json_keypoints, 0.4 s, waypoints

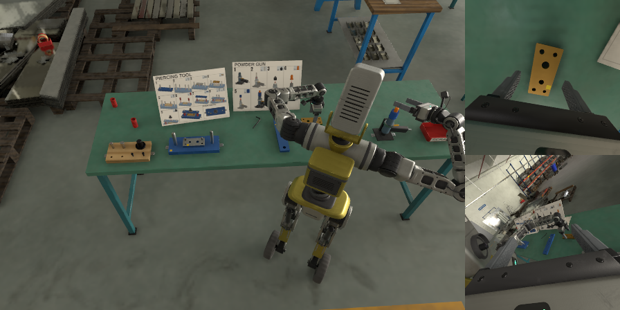R 288 -182 501, 37 91 -20, 83 -42 -36, 110. L 485 210 56, 0 0 -100, 87 50 0, 84. Base. Camera -1000 -26 1518, 54 29 -79, 46 -89 -1
{"right": {"points": [243.9, -290.8, 525.1, 234.1, -154.7, 524.4, 342.2, -209.2, 477.1]}, "left": {"points": [485.3, 210.1, 176.2, 530.1, 235.7, 56.2, 440.2, 183.9, 56.3]}, "base": [0.0, 0.0, 0.000]}

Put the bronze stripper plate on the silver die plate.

{"left": {"points": [487.5, 211.3, 134.6, 527.5, 234.5, 14.5, 447.5, 187.5, 14.6]}, "base": [0.1, 0.0, 0.000]}
